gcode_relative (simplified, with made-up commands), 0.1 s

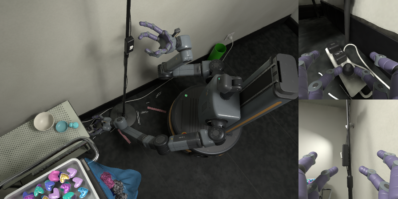R 578 -43 1090, 75 44 50, 50 -87 0, 150, tips 22 -87 176, 22 82 176, -22 37 176, -22 -37 176. L 903 128 72, 85 4 -53, 5 -100 0, 125, tips 22 63 176, 22 -82 176, -22 -24 177, -22 24 177. Camera 600 606 1992, -6 -37 -93, -99 -10 11

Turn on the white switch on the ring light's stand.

T1 G91 G1 X0.0 Y0.0 Z0.0 A0.0 B0.0 C0.0 S149.9
T2 G91 G1 X-0.1 Y0.0 Z2.1
